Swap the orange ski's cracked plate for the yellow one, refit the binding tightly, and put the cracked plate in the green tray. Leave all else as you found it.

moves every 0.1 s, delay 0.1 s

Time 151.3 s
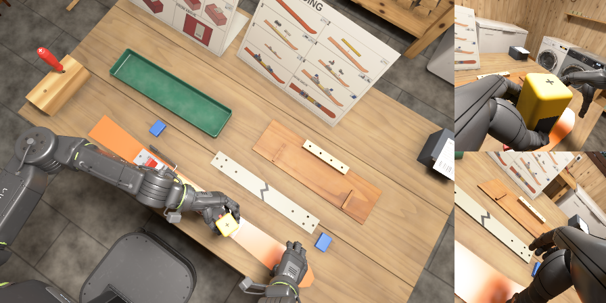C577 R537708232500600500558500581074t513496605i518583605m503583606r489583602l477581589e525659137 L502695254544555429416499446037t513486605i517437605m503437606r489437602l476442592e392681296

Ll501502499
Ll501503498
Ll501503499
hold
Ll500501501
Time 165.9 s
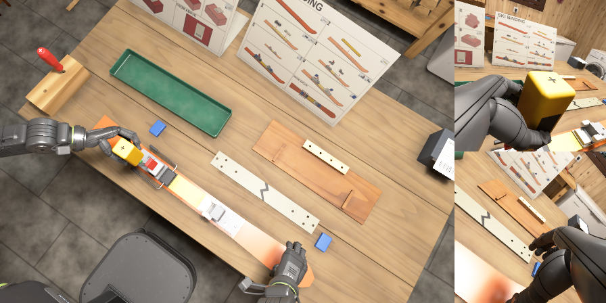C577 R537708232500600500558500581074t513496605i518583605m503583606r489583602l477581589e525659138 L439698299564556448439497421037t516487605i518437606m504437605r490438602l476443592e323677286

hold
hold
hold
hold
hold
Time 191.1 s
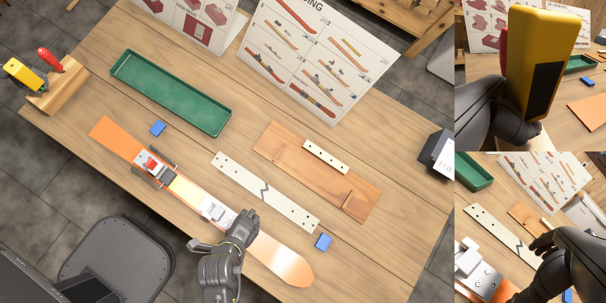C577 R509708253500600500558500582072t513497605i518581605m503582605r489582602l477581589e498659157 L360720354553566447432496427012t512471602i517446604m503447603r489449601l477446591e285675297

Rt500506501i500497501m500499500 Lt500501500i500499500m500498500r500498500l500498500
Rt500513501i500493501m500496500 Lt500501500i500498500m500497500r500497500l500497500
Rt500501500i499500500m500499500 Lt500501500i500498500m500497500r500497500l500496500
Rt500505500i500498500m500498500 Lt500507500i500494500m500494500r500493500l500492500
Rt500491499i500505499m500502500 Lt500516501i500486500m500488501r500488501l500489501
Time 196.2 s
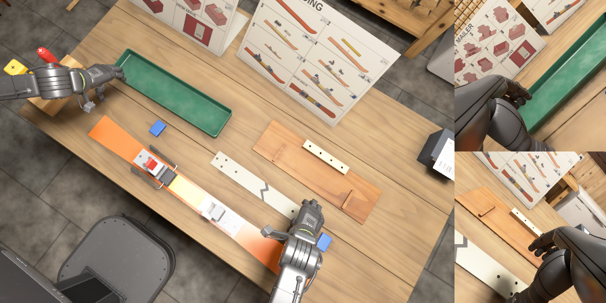C577 R550710259499600500558501581070t512498605i518581606m503581605r489581602l476582589e501657175 L418710351500600500439500420071t513503604i517419605m503419605r490419602l477421590e329670320

hold
hold
B500496500
B500486500
B500471500
R502501497501500500500 B500457501
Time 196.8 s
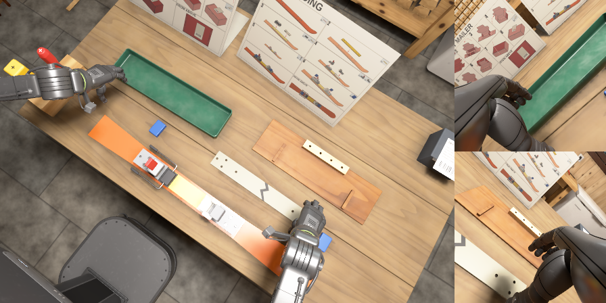C577 R551710258500600499558501581070t512498605i518581606m503581605r489581602l476582589e503657173 L420710350500600500439500420071t513503604i517419605m503419605r490419602l477421590e330670318

B500448501
B500446500
B500450500
R497498501 B500459500
B500473500
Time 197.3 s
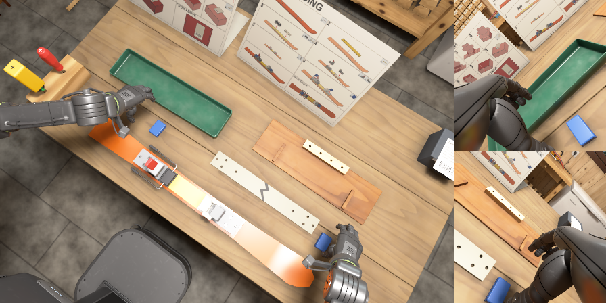C577 R574711242499600501558500581070t512498605i518581606m503581605r489581602l476582589e523657159 L442710334500600500439500420071t513503604i517419605m503419605r490419602l477421590e350670304

B500488500
hold
hold
hold
hold
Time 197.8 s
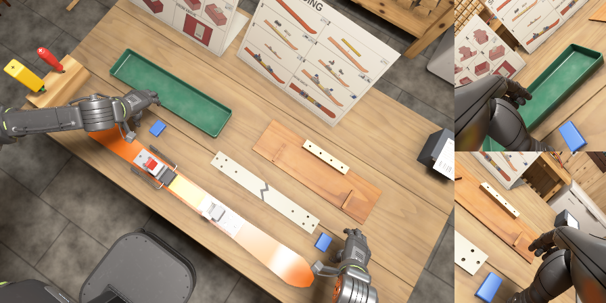C577 R576710240500600500558500581070t512498605i518581606m503581605r489581602l476582589e528657155 L445710332500600500440500420071t513503604i517419605m503419605r490419602l477421590e356670300

hold
hold
hold
R498501500r500499500 L498502500t500498501l499500500
R498514500t500504500i500496500m500495500r500496500l500496502 L498515500t500497501i500502500m500501500r500505500l500501501
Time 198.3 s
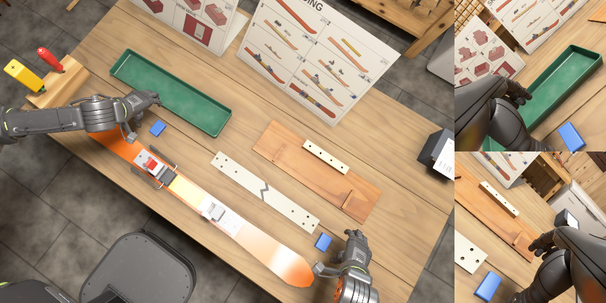C577 R577710240500600500558500581070t512498605i518581606m503581605r489581602l476582589e529657155 L445710331500600500440500420071t513502604i517419605m503419605r490419602l477421590e356670300

R498529500 L498529499t500487501i500505501m500503500
R498540500500499500500 L498542499t500499500i500501500m500502500r500501500
R498545500t500508500i500496500 L498546500t500496500i500502500m500502500r500501500
R498546500t500501500i500499500 L498548500t501482499i500511500m500506500
R498546500t500507500i500497500m500497500e502513514 L498548499t500501500i500502500m500502500
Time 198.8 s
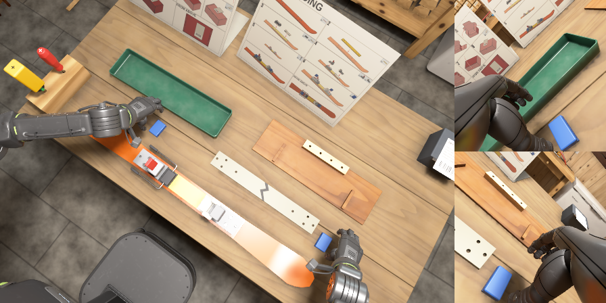C577 R577723240500600500558500582059t513505605i518576606m503576606r489577602l476578591e529661156 L445723332500600500440500420061t513496605i517423606m503421605r490422602l477422591e356675300

R497546500500499499500t500497500i500501500m500500499 L498548499t500491499i500505500m500504500e504518498
R497544500m500501500 L498546499t499511499i500495499m500499500
R498534500 L498535500
R498522500 L498522499
R499510500 L498510499
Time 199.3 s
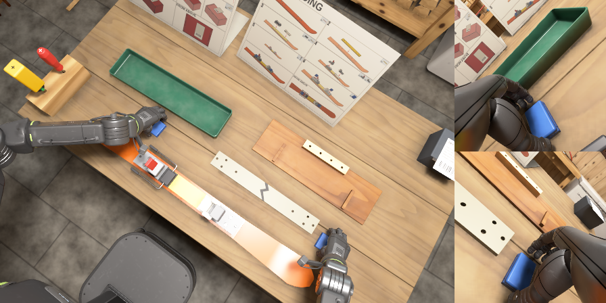C577 R576741241500600500557500582061t513503605i518576606m503577605r489577602l476578591e530666161 L445741332500600500439500420058t512495605i517425605m503424605r490423602l477422591e357683299

hold
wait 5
R498499499
hold
Lm501500500
hold
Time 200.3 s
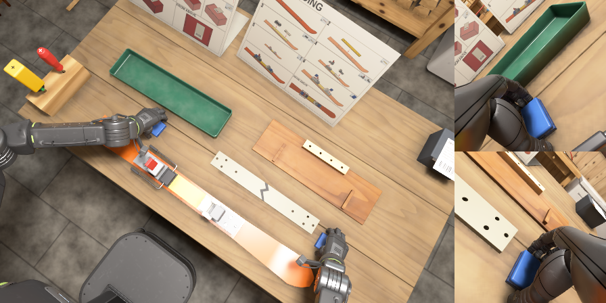C577 R576743241500600500557500582061t513503605i518576606m503577605r489577602l476578591e530667162 L445743332500600500440500420061t512497604i517424605m504423605r490423602l477422591e357684299

hold
Rt500504500i500496500m500495500r500494500l501495501 Lt500493500i500507500m500506500r500505500l500509501
Rt500509500i500490500m500489500r500488500l501489501 Lt500488500i500512500m500511500r500511500l500514501
Rt500510500i500489500m500488500r500488500l500488500 Lt500488500i500513500m500512500r500511500l500509501
Rt500510500i500490500m500490500r500495500l500496500 Lt500496500i500505500m500510500r500506500l500504500
Rt500499500i500501500m500500499r500496500l500498500 Lt501485498i500507499m500501499r500503500l500499500
Rt501516498i500494499m500497499 Lt503468493i500514498m500504499
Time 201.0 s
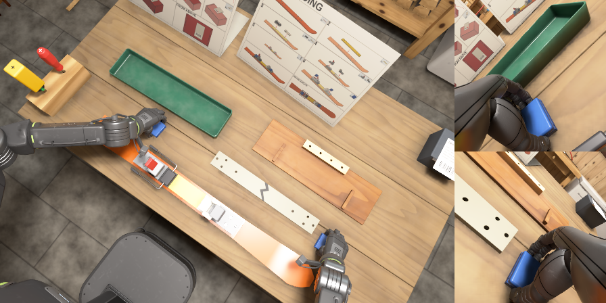C577 R576742241500600500557500582046t513508605i518567606m503567606r489566602l477567592e530667162 L445743332500600500440500420047t512492605i517433605m504432606r490434602l477434592e357684299

Rt502533492i500485497m500493498 Lt504456485i500521496m500508498
Rt504543486i499478495m500488497 Lt504459486i499523495m500510498
Rt504540487m500487497 Lt504459484i499528493m500515497r500503500l500503500
Rt504541485i499473493m501482496r500496500l500496500
R499498500 L499499500l500503500
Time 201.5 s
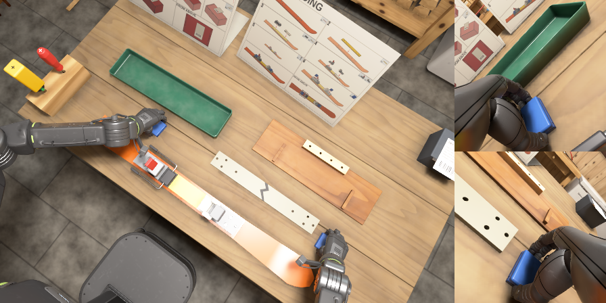C577 R576743240500600500557500582044t513512605i517568605m503569605r489564602l477565592e530668162 L445743331500600500440500420044t512487604i517431605m504430605r490436602l477434592e357684299

R499496500t503539486i500474494m501483496 L499497500t504462486i500527494m500514497
R499490500t503536488i500476495m500484497 L499494500t504465488i500525495
R498482500t502533490i500479496m500486497 L499489500t503468490i500522496m500513498
R495472500t502529492i499481496 L499486499t503470491m500512498
R489461501t502527493i499482497m500487497 L499484499t503471492
